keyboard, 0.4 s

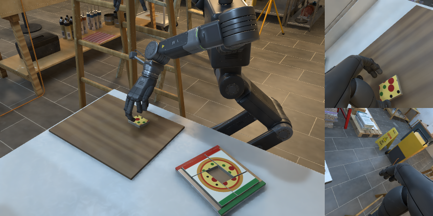R -132 334 1203, 0 100 0, -100 0 1, 96, tips 15 -12 123, 21 106 124, 4 106 125, -13 107 122, -28 104 102. L -88 596 823, 1 100 -1, 60 0 80, 58, tips 15 -11 124, 24 -83 125, 6 -83 126, -10 -40 66, -21 -39 59. Base. Camera 654, 0 57 82, 100 0 0

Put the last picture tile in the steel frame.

L> f6 w1 e1
